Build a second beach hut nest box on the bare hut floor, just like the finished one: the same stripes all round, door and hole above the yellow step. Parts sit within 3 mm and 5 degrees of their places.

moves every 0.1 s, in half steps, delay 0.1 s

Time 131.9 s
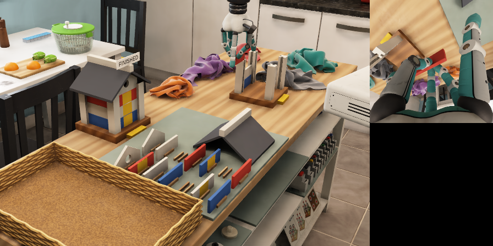C527 R550622624502600504414500552003t500490646i596469643m506507647r495507647l411471645e607506557

R541498604
R543500603501498499500
R541500601
R539500599
R535504589501500501500
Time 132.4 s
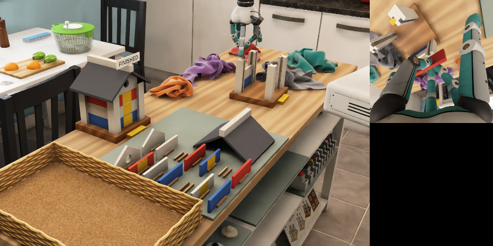C527 R561622655503600504414500551003t500490646i596469643m506507647r495507647l411471645e609517571

R524512554
R511518520
R503512500
hold
hold
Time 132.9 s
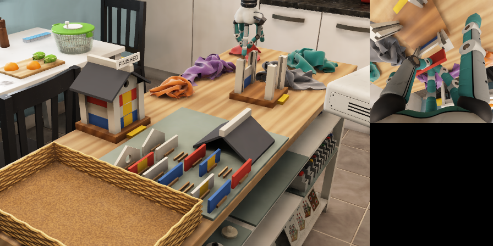C527 R563625660502600505414500551003t500490646i596469643m506507647r495507647l411471645e609522576

hold
hold
R501502499503500500500t501528478m484481483r517477478
R501504499
R500504497504502502500
R500504497506502500500
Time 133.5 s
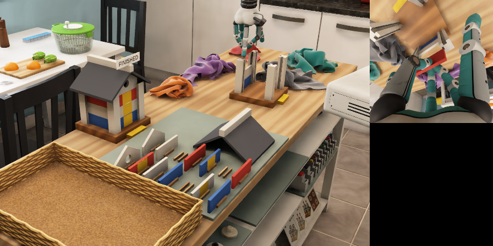C527 R563626660502600507414498551003t500490646i596469643m506507647r495507647l411471645e609522576

R501502499
R501504499
R503508500
R503508500
R501506499
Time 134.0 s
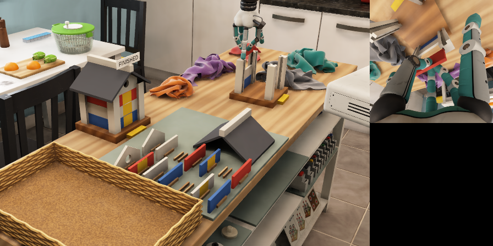C527 R563628660503600508414498552003t500490646i596469643m506507647r495507647l411471645e609522576

R503504497
hold
hold
hold
R501504499
R501512499
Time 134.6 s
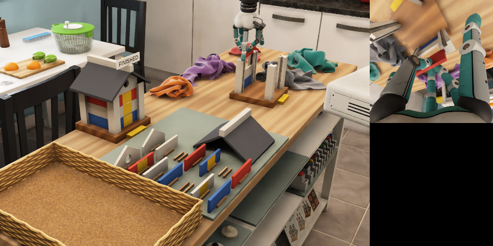C527 R563630660503600508414498552003t500490646i596469643m506507647r495507647l411471645e608522576

R501524499
R501534499
R501540499t501528478m484482483r518476477
R501538499t501528478
R501528499t501528478
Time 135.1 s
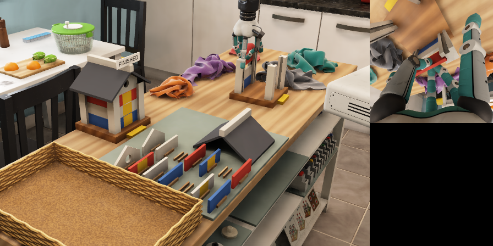C527 R563640660503600508414498552003t500490646i596469643m506507647r495507647l411471645e607527578

R503516500t501522485i503499498m487486488r514481484
R504506499t500508495i501500499m495495496r505493495
Rt500499500i501500500m500501500r500501500
R501498499
Ri502499499m500500499r500500499
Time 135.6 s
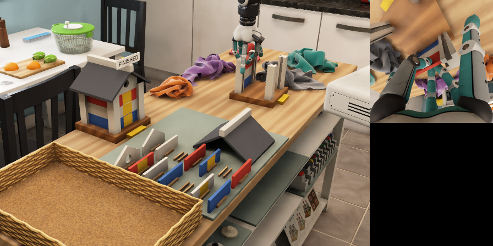C527 R563641660503600508414498551007t500488646i595469643m507509648r494509647l411471645e607528579

Rt500500499m500500499r500500499
Rt500497499i502499499m502502499r498502499l497499499
Rt500493499i506498496m504505499r496505499l490497495
Rt500492500m503505500r496505500l485495491
Rt500496501i510497492m502504500l487496492
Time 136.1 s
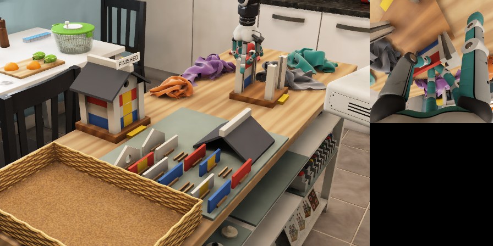C527 R563641660503600508414498551017t500482645i600467640m510513646r491513646l402468641e607528579

Rt500500501i506498495l489496492
Rt500502501i510497492l491497492
Rl495498495
Rl496499496
Ri506498494l495499496
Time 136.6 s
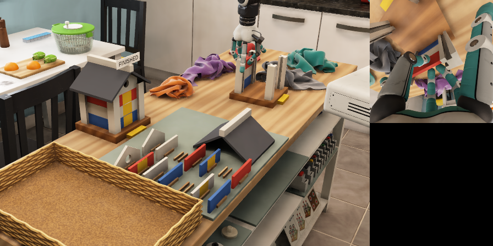C527 R563641660503600508414498551020t500482647i609464632m511514647r489515647l393465634e607528579

R501496499i504499496
R501486499
R502470496i502499498l496499496
R500454489
R496444473t500499500m501501500r499501500l498499498
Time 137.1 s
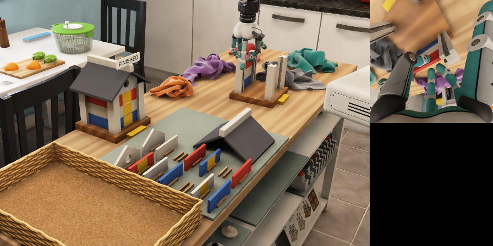C527 R563636659503600508414498551020t500482647i609464632m511514647r489515647l389464631e607524577

R489452439499502501500t500498500i504499496m501502500l497499497
R481466408
R479474393l499499499
R479474391497500500500l499499499
R479474393
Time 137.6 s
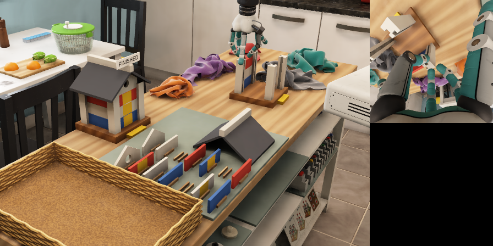C527 R557626633502600507415498552023t500480647i610464632m512516647r489516647l388463630e609509562

R479474393
R479476393497502500500
R480478392
R479488393
R479498393496500501500
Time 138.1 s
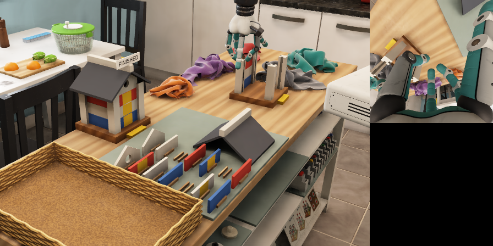C527 R551621606502600507415498553023t500480647i610464632m512516647r489516647l387463629e610499546

R480512395
R480520395
R480524395
R480526395496502501500
R481528393
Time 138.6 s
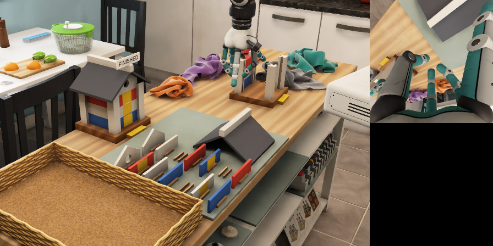C527 R545627577502600505416499554023t500480647i610464632m512516647r489516647l387463629e609496535

R480526395
R480526395
R480526395
R480526395496500501500
R480526395
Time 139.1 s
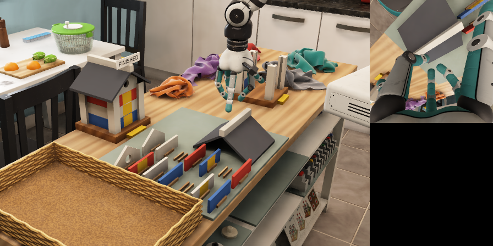C527 R539634548502600504416499554023t500480647i610464632m512516647r489516647l387463629e603496526

R479526393
R480528392497502503500
R480528395
R480526395
R480526395
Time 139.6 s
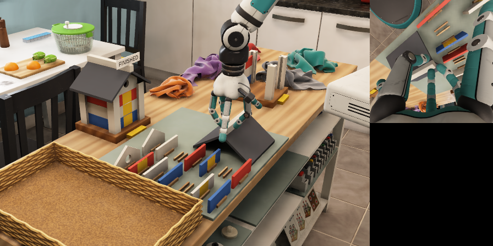C527 R533642519501600503416499555023t500480647i610464632m512516647r489516647l387463629e596500515

R480526395496500501500
R480526395
R477526395
R479526393
R480528398496502501500
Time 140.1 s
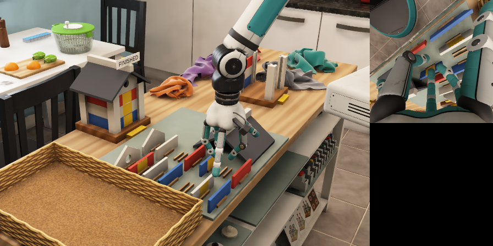C527 R527650490501600502416500555023t500480647i610464632m512516647r489516647l387463629e588507502

R485534420
R490538449
R495524474
hold
hold
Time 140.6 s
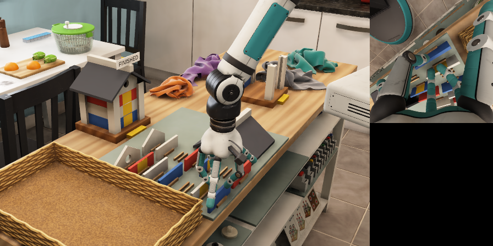C527 R524657477501600500417500556023t500480647i610464632m512516647r489516647l387463629e583513495

hold
hold
hold
R503514500
R503530500t500502500i503499497m499498500r501498500
R501532501t500505500m497496500r503496500
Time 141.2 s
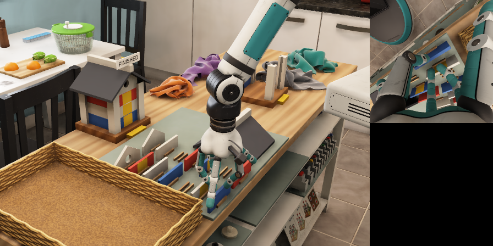C527 R524661477500600500417500556023t500480647i610464632m512516647r489515647l387463629e581515494

R501526501t500505500m497496500
R503514500t500505500m497496500r504496500
Rt500505500m497495500r504495500
Rt500505500m497495500
Rt500506500m496495500r503495500
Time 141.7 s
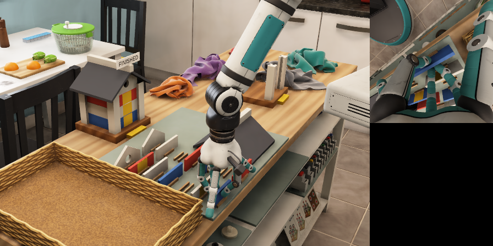C527 R524664477500600500417500556009t500488647i610464632m508510647r493510648l387463629e579518494

Rt500501499m496495499r501498499
Rt500507496m496495496r505494496l501500500
Rt500518487i500501500m490486488r511486488l503501503
R501496501t500528479i497501503m485480481r516479481l506502505
R501488501t500529477i495502505m484479480r516478480l506502505
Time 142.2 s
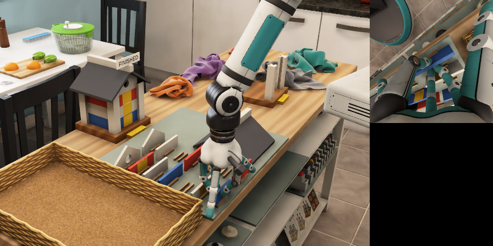C527 R524664477500600500417500556004t500489646i609465633m506508647r494508647l389463630e579517494

R503474500i494502504l506502505
R503454500i494502504l506502505
R503440506501498501500t500527479l506502505
R512440533500492500500l506502504
R523450561500484500500i502499498l506502504
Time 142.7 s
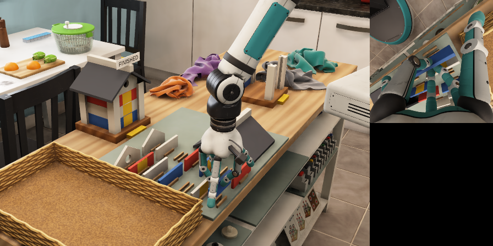C527 R525653480500600500415500553003t500490646i597469642m506508646r494508646l399467639e586510497

R530458584500480500500
R534464597500476500500r515478481l506502503
R536466604500474500500
R536466604501474499500
R536466601501474499500l505502502
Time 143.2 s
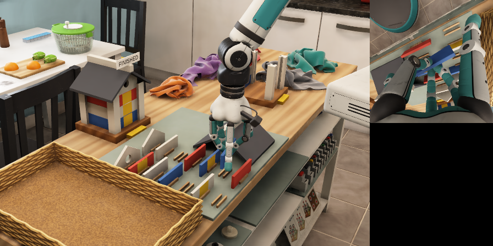C527 R532644503499600499407500536003t500490646i595469643m506508646r494508646l406469643e596499510

R536466601501474499500
R536466604501474499500
R536466604503474500500
R536466604501476501500
R537466603501476499500
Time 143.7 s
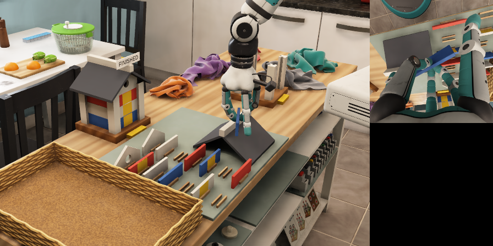C527 R542634534499600499400499510003t500490646i595469643m506508646r494508646l410471644e608493521

R536466604501474499500
R536466604501474499500m486479482r514477481l501500501
R536466604503474500500
R537468603503474500500
R536470604503474500500
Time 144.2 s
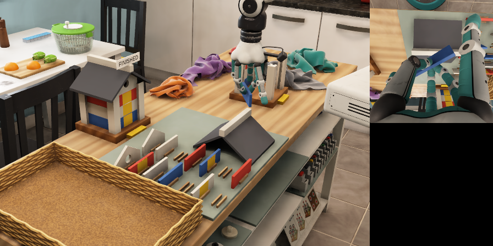C527 R551626559500600499401499488003t500490646i595469643m506508646r494508646l411471645e616491529

R536476604501474499500
R536484607501474499500
R537490608501474499500
R537494608500474500500
R537498608501476501500
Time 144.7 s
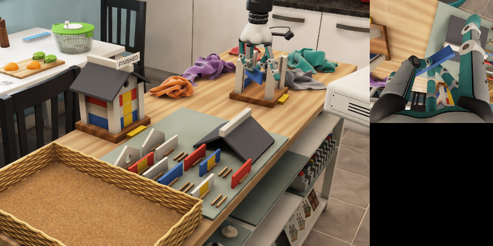C527 R560621588500600499407500464003t500490646i595469643m506508646r494508646l411471645e618493539

R538500610503476500500
R538500607503474500500
R538498607503474500500
R538498607501474499500
R538498607501474499500
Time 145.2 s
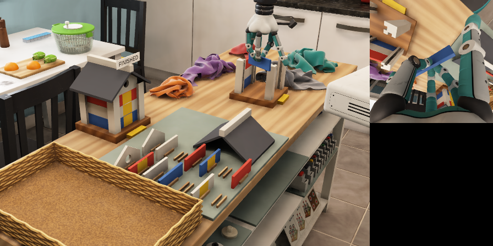C527 R570621620500600499420499440003t500490646i595469643m506508646r494508646l411471645e618499553

R538500607501476501500
R537498606501476501500
R537498606503474500500
R537498606503474500500
R538500604500476500500m486478481r513477481
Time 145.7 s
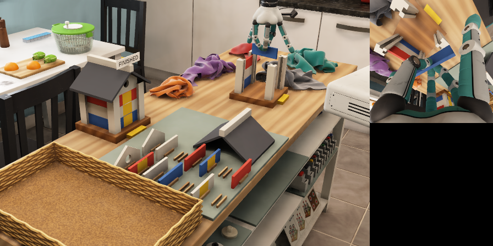C527 R580621650500600499437499423003t500490646i595469643m506508646r494508646l411471645e619510569

R537502600500476500500
R533504590503478500500
R521512557503486500500
R509518521
R501512501
